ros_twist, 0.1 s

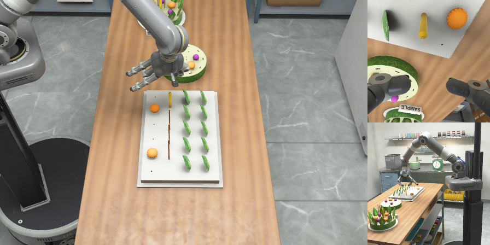R 557 -227 154, 2 34 -94, -99 14 3, 46, tips 0 -36 158, 30 123 159, 0 34 160, -30 125 157. Base. Camera 183 -1234 1293, 25 55 -80, 92 -40 1

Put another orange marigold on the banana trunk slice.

twist: {linear: {x: -0.127, y: -0.082, z: -0.089}, angular: {x: 0.00, y: -0.02, z: -1.38}}
gripper: {position: 0.046}
thumb: {thumb_x: 0.000, thumb_y: 0.000, thumb_z: 0.000}
index: {index_x: 0.000, index_y: 0.000, index_z: 0.000}
middle: {middle_x: 0.000, middle_y: 0.000, middle_z: 0.000}
ring: {ring_x: 0.000, ring_y: 0.000, ring_z: 0.000}
cmd_vel: {linear: {x: 0.000, y: 0.000}, angular: {z: 0.00}}
